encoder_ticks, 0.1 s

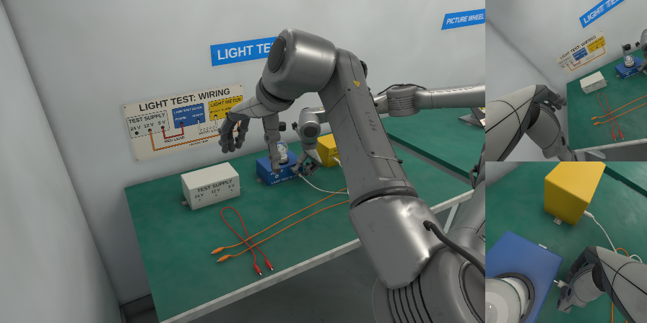R joints 71 17 -72 46 -109 81 -20, 708 2 38, 29 44 -85, -36 -77 -52, 0, tips 18 40 121, 19 61 123, 7 49 68, -11 47 60. L joints -15 90 49 127 91 -86 34, 445 506 453, 0 0 -100, -100 0 0, 104, tips 9 10 133, 25 -112 135, 7 -113 135, -11 -113 131. Torso joints 767. Base. Camera 46 898 777, 64 -57 -52, -68 -73 -4
2858,2240,1230,2567,812,2971,1819,0,18,40,121,19,61,123,7,49,68,-11,47,60,1874,3077,2607,3493,3086,1070,2434,104,9,10,133,25,-112,135,7,-113,135,-11,-113,131,767,0,0,2048

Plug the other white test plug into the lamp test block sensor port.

2863,2229,1235,2518,813,2962,1786,0,21,64,110,24,39,108,7,49,67,-11,47,60,1874,3082,2601,3491,3085,1075,2436,104,9,10,133,25,-112,135,7,-113,135,-11,-113,131,767,0,0,2048
